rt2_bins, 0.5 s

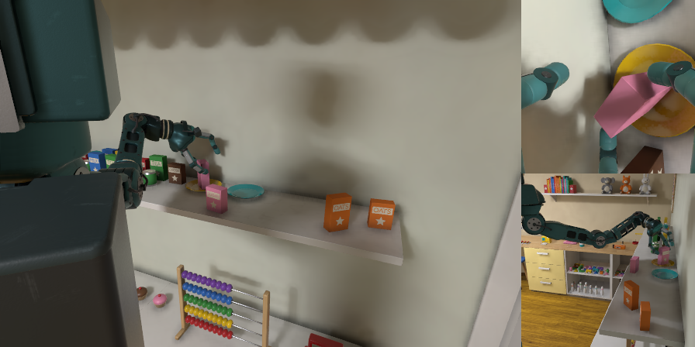R 665 -303 95, 10 -66 -75, -1 75 -66, 80, tips 0 -48 153, 42 24 153, -42 24 152. Camera -258 -117 353, 88 -37 -31, -38 -92 2

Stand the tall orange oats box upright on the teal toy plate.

0 127 148 150 128 128 128 90 128 121 128 134 131 128 123 131 128
